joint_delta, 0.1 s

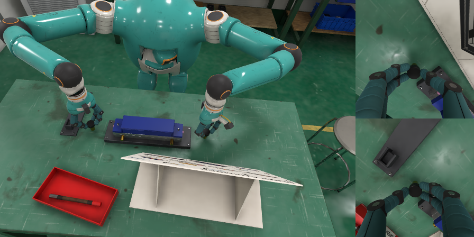R joints 118 75 -74 107 101 -91 -77, 511 -213 56, 0 0 -100, -71 70 0, 20, tips 0 -19 145, 12 17 146, -12 18 146. L joints 116 75 -72 106 -80 93 13, 510 213 60, -1 1 -100, 70 -71 -1, 20, tips 0 19 145, 12 -18 146, -12 -19 146. Torso joints 322. Base. Camera 971 96 757, -59 1 -81, -6 100 6

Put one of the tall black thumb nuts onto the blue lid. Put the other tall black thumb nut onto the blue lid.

R535500505487524468358485t500508497i500494498m500493498 L535504504489525526698485t500493498i500505499m500507498 T499 B500500500
